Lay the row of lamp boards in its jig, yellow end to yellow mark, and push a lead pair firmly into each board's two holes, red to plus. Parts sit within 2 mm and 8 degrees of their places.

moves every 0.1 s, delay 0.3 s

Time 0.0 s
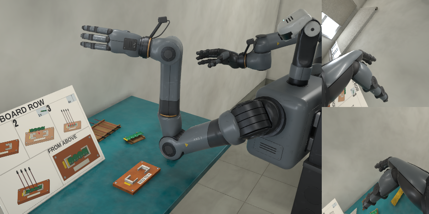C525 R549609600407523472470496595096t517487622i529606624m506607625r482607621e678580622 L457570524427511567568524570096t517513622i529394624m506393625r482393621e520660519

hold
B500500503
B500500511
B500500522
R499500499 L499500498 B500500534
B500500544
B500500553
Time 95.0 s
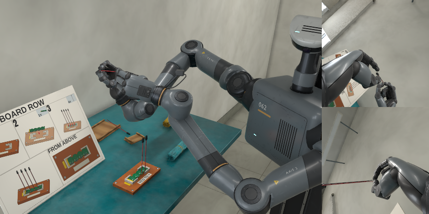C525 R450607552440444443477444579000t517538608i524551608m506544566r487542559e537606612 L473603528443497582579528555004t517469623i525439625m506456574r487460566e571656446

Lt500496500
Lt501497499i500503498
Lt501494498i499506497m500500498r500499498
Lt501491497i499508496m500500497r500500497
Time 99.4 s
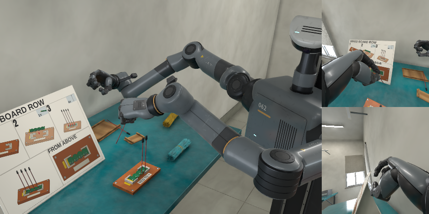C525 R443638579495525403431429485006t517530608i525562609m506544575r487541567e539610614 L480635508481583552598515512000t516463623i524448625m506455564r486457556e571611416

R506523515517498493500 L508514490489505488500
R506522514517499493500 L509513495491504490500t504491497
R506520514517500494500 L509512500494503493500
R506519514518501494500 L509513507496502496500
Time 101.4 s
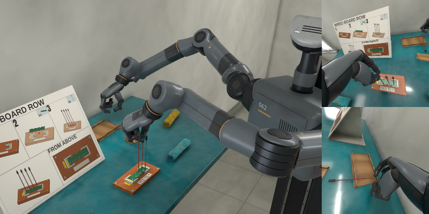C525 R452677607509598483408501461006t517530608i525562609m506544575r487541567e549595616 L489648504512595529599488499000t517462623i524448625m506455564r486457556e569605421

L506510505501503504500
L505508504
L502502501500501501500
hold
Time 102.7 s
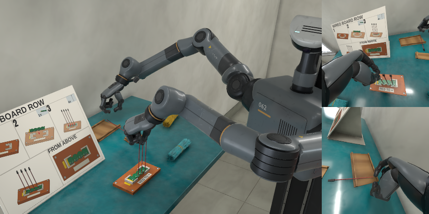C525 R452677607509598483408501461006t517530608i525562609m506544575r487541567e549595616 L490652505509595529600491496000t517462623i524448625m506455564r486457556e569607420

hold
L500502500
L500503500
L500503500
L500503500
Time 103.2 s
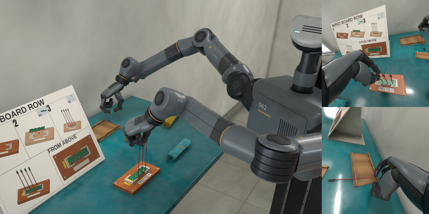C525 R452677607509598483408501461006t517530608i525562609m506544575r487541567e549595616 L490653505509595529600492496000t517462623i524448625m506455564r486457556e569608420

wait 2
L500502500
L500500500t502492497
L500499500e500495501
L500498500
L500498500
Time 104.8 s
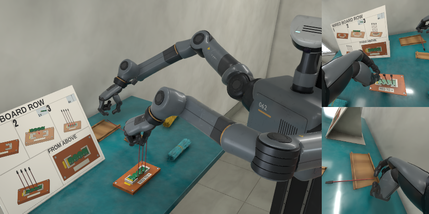C525 R449682605509598483408502461006t517530608i525562609m506544575r487541567e545600616 L489653505509595529600492496000t516463623i524448625m506455564r486457556e569607420

R500505499 Lt500502500i500498500
R500502500 Lt501506500i501493500m500500502r500501502
Li501493500m500501506r500501505
Lt501502500m500500506r500501505
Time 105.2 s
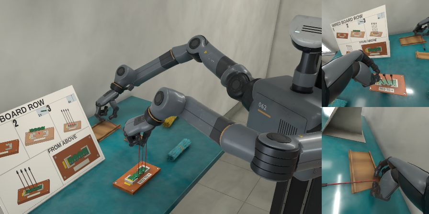C525 R447686603509598483408501461006t517530608i525562609m506544575r487541567e544603616 L489653505509595529600492496000t516465623i524446625m506455564r486457556e569607420

Rt500503500i500497500 Li500497500m500500506r500501505
Rt500505500i500495500 Lm500500505r500501505
Rt500505500i500495500 Lm500500504r500501504
Ri500495500 Lm500500503r500501503
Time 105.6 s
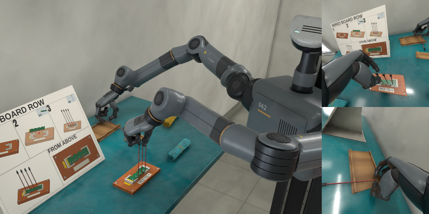C525 R447686604509598483408501461006t517530608i525562609m506544575r487541567e544603616 L489653505509595529600491496006t517470623i525439625m506456569r487458561e569607420

Rt500502500i500495500
Rt500503500i500495500
Rt500503500i500495500
Rt500504500
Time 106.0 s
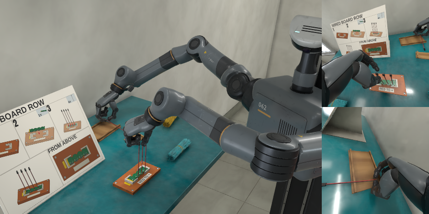C525 R447686604509598483408501461000t517536608i525556609m506544575r487541567e544603616 L489653505509595529600491496005t517469623i525438625m506456574r487460566e569607420

Rt500501499i500498499
Rt501503498i500497497m500500498r500500498
R500498500t501503497m500500497r500500497
R500493500t501505497i500495497m500500497
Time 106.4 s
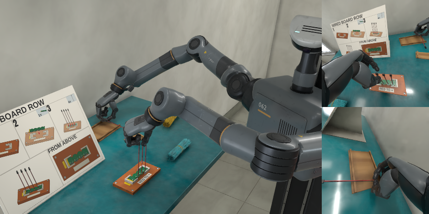C525 R447686604509598483408501461000t517538609i524552610m506544575r487541567e544603616 L489653505509595529600491496005t517469623i525438625m506456575r487460566e569607420

R500488500t501505498m500500497r500500497
R501490499m500500497r500500497
Ri500496498m500500497r500500497
R500500500
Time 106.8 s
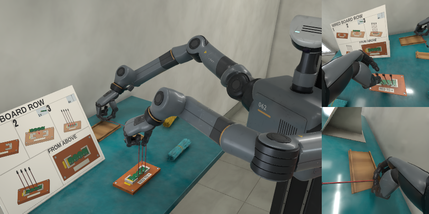C525 R447685604509598483408501462000t517537608i524551609m506544572r487541564e544602616 L489653505509595529600491496005t517469623i525438625m506456575r487460566e569607420

Rm500500497r500501498
R501497499499499499500 L500499500
R505483492496499498500 L501491500
R508468483492499496500 L501481501500500501500
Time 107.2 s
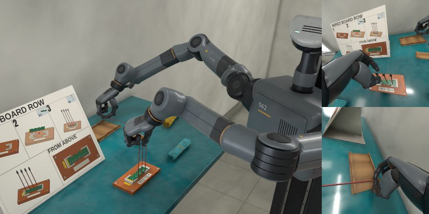C525 R447683603509598483408501461000t517538608i524551609m506544569r487541561e545601616 L489653505509595529600492496005t517469623i525438625m506456575r487460566e569607420

R513464475489498494500 L504475506499501504500
R517467470487496492500 L506473512498503507500
R518470467485496491500 L508472520498505510500
R518472466484496491500 L510472526498506512500
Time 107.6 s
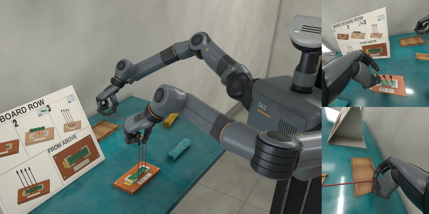C525 R450674599513596476409502460000t517538608i524551609m506544566r487542559e547596616 L489648506508595529600493496005t517469623i525438625m506456575r487460566e570604420

R519473465484496491500 L512473529498507514500e499486508
R520472464484496490500e505498502 L513472531498507516500
R520472464483496490500e505498502 L513472532497508516500
R519472463483496491500 L512471533497508516500
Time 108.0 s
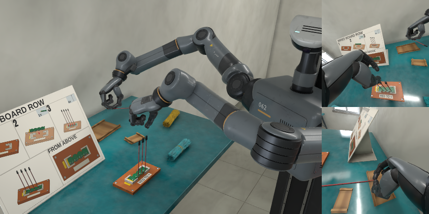C525 R459660584527586458412505453000t517538608i524551609m506544566r487542559e550592615 L492636515495597525599508488005t517469623i525438625m506456575r487460566e569598423

R519474464484496490500 L512471533498508516500
R519473464484496490500 L512471532498509516500
R519473464484496491500 L512472532497509515500
R517475466485497492500 L512472532497509515500
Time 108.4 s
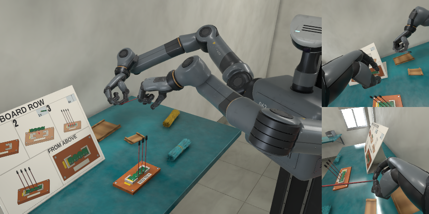C525 R468648568542569442416506446000t517538608i524551609m506544566r487542559e552590616 L497623529475594522592530477005t517469623i525438625m506456575r487460566e568593429

R511484479490498494500 L512473531497509515500
R504495493 L511477528498509514500e499491515
L507486518499506509500
hold
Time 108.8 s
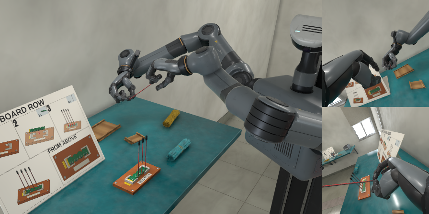C525 R476637555553551432420505441000t517538608i524551609m506544566r487542559e554589616 L500613541459589522581546465005t517469623i525438625m506456575r487460566e566590434

L500499500
hold
L500501500
L500507504501502500500
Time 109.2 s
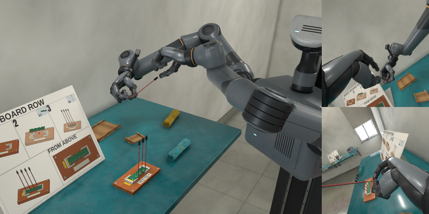C525 R478636553555548431420505440000t517538608i524551609m506544566r487542559e554589616 L503606550449583524571555456005t517469623i525438625m506456575r487460566e566587438

L499514507502503501500
L497515506502503501500
L495512504501502500500
L495508502
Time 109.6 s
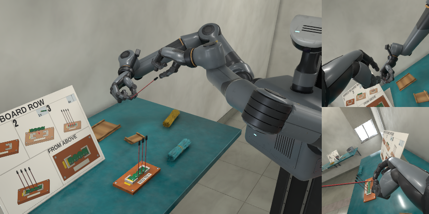C525 R478636553555548431420505440000t517538608i524551609m506544566r487542559e554589616 L503608551450583525570556456005t517469623i525438625m506456575r487460566e565590439

L496506501
L497503500
hold
hold
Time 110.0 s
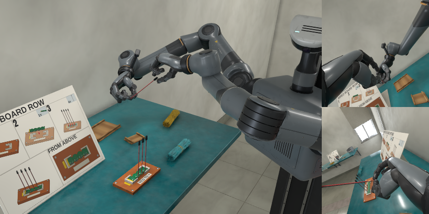C525 R477636553555548431420505440000t517538608i524551609m506544566r487542559e554589616 L501612552450582528569557455005t517469623i525438625m506456575r487460566e564593439

hold
L500500500
Lt500499500i500502500
L500501501t500497500i500504500
hold
L500500500t500497500i500504500
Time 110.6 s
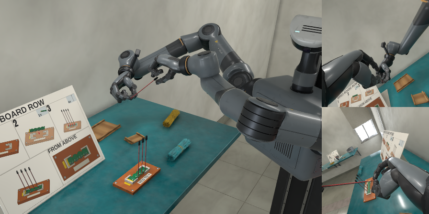C525 R478636553555548431420505440000t517538608i524551609m506544566r487542559e554589616 L500613552450582528569557455005t517469623i525438625m506456575r487460566e564594439

Li500504500
Lt500498500i500504500
Lt500497500i500504500
Li500505500
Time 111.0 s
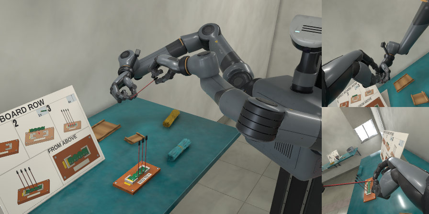C525 R477636553555548431420505440000t517538608i524551609m506544566r487542559e554589616 L500613553450582528569557455000t517466623i524443625m506456575r487460566e563594440

Lt500499500i500503500
Lt500498499i500503498
Lt501494498i500506497m500500497r500500498
Lt501491497i499507496r500500497
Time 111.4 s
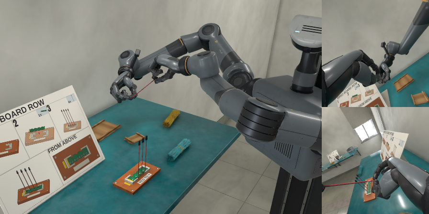C525 R477636553555548431420505440000t517538608i524551609m506544566r487542559e554589616 L500613552450582528569557455000t517464623i524446625m506456575r487460566e563594440

Lm500500497r500500497
Lm500500497r500500497
Lm500500497r500500497
Lm500500497r500500497
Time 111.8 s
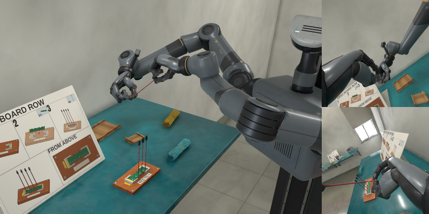C525 R478636553555548431420505440000t517538608i524551609m506544566r487542559e554589616 L500613552450582528569557455000t517463623i524448624m506456573r487460565e563594440

Lm500500497r500500497
Rt502504498i500497499
Rt501501499i500499499 Lm500500497r500499498
Rt500499500i500501500
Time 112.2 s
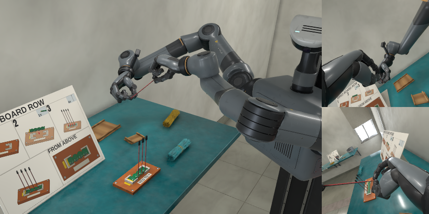C525 R478636553555548431420505440000t517538608i524551609m506544566r487542559e554589616 L500613552450582528569557455000t516463622i524448624m506456568r487460560e563594440

Rt500499500i500502500 Lm500500497r500499498
Rt500498500i500503500
Rt500497500i500503500
Rt500493500i501507500m500500501r500500501 Lt502493498m500499499r500498499
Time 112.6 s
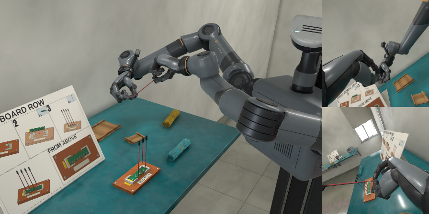C525 R478636553555548431420505440000t517537608i524551609m506544566r487542559e554589616 L500613552450582528569557455000t516463622i524448624m506456565r487459558e563594440

Rt500489500i501511500m500500505r500499504
Rt500494500m500500506r500499505
Rm500500506r500499505
R499501500
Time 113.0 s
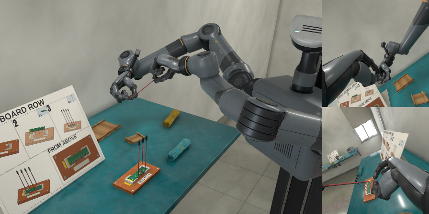C525 R477636553555548431420505440002t517532608i525557609m506544567r487541560e554589616 L500613552450582528569557455000t516463622i524448624m506455563r486457556e563594440

R492509500m500500502r500500502
R486518502m500500501
R486526505500500497500r500500501
R491529508501499495500t500498500i500503500 L499501497500499499500
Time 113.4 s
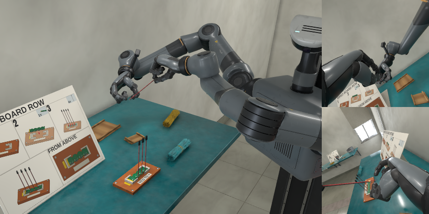C525 R477636553555548431420505440010t517528608i526565609m506544574r487540565e552591616 L500613552450582528569557455000t516462622i524448624m506455563r486457556e563594440

R500530513502499495500t500494500i500506500 L496505479503496494500e504501484
R506528517502500496500 L492510459505492489500e508504471
R510517521503500499500 L485513451505490486500e509505470
R511505524503501501500 L479514453503490485500e509503476
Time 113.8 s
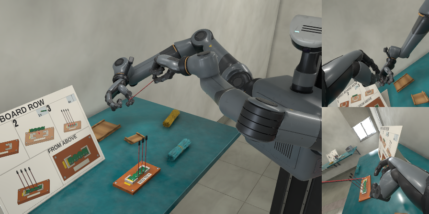C525 R472647556558545432421509439012t517527608i526566609m506544574r487540567e545598615 L500614551451583527570556456000t516462622i524448624m506455563r486457556e564594437

R510490527502503504500 L474514458501490485500e507499485
R508480527500505505500 L472514460499490484500e505496492
R504474520498508505500 L474514461497490484500e504494496
R501476511496509503500 L478516460497490485500e503495497
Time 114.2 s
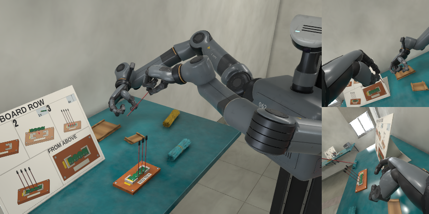C525 R475654564558547433421512440018t517522608i526571609m506544574r487540567e547596616 L494619533463588528584545469000t516462622i524448624m506455563r486457556e567596428

R499484504497506502500 L483519462498490485500
L488522463499490484500
L493527466501491484500
L497530469503493485500
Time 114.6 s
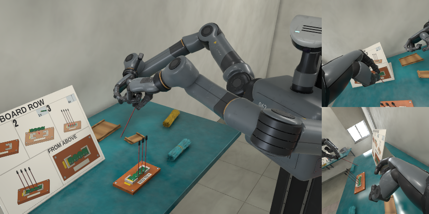C525 R476644573547548426414506449019t517522608i526571609m506544574r487540567e555588616 L485626516481596522596523482000t516462622i524448624m506455563r486457556e569594425

L501529477504494486500
L505527486504495489500
L508523498503497493500
L509518505502499496500e500506498
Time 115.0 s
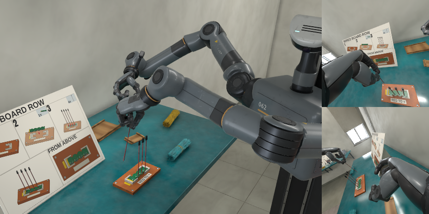C525 R476643573545548425413505451019t517522608i526571609m506544574r487540567e556587616 L482639500503597525600498496000t516462622i524448624m506455563r486457556e570599421

L506510506e499501501
hold
L500500500500500500500
hold
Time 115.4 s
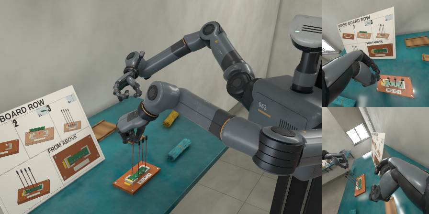C525 R476643573545548425413505451019t517522608i526571609m506544574r487540567e556587616 L485648499511595529599489499000t516462622i524448624m506455563r486457556e570602420

L501501501t503493498i499507498
L503505503499501500500
L505508505499502501500
L504506504
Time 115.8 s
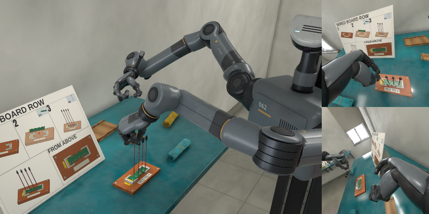C525 R476643573545548425413505451019t517522608i526571609m506544574r487540567e556587616 L486649500512595529599488499000t517462622i524447624m506455563r486457556e570602420

hold
hold
hold
L501500499502503503500
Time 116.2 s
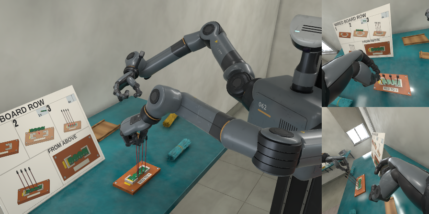C525 R476643573545548425413505451019t517522608i526571609m506544574r487540567e556587616 L487651501511595528599489497000t517462623i524447625m506455563r486457556e570603420

L501500499504506506500
L501500499503505505500
L501500499
hold
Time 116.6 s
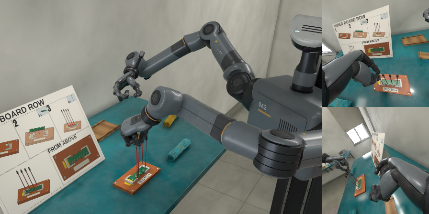C525 R476643573545548425413505451019t517522608i526571609m506544574r487540567e556587616 L487651501509595529600492494000t517462623i524447625m506455563r486457556e570604419

hold
hold
hold
L499501499500499500500
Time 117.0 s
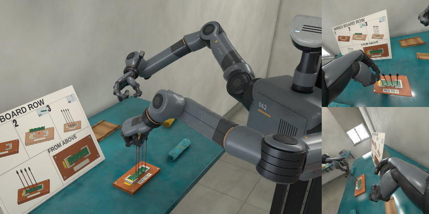C525 R476643573545548425413505451019t517522608i526571609m506544574r487540567e556587616 L488651501507595531600495491000t517462623i524447625m506455563r486457556e572606417

L499502499501499500500
L499503500501499500500
L499503500
L500504499
L500503499
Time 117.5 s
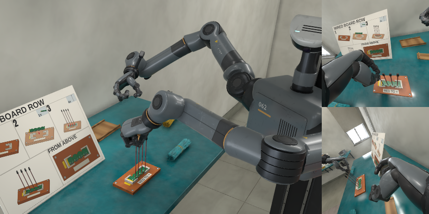C525 R476643573545548425413505451019t517522608i526571609m506544574r487540567e556587616 L487652501507595532600495492000t517462623i524447625m506455563r486457556e572606417

L500502500
hold
hold
hold
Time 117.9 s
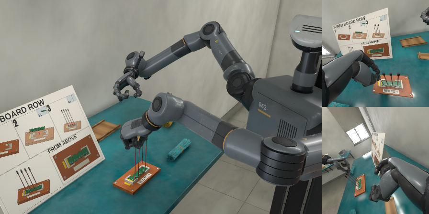C525 R476643573545548425413505451019t517522608i526571609m506544574r487540567e556587616 L487653501507595532600496493000t517462623i524447625m506455563r486457556e571607417

hold
L500502500
hold
L500503500
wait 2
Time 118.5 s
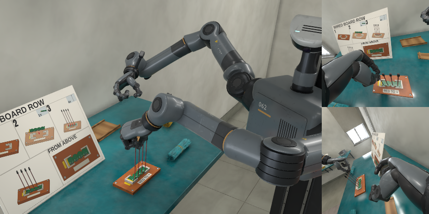C525 R476643573545548425413505451019t517522608i526571609m506544574r487540567e556587616 L487654501507595532600496492000t518462623i524447625m506455563r486457556e571607417

L500503500
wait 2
R500500500 L501502500
L500500500
L500499500
L500498500t501493498
hold
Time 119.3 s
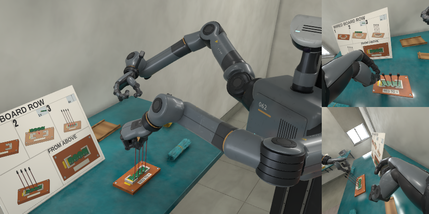C525 R476643573545548425413505451019t517522608i526571609m506544574r487540567e556587616 L487654501506595532600496493000t518462623i524447625m506455563r486457556e571607417

hold
hold
L500499500
L500498500
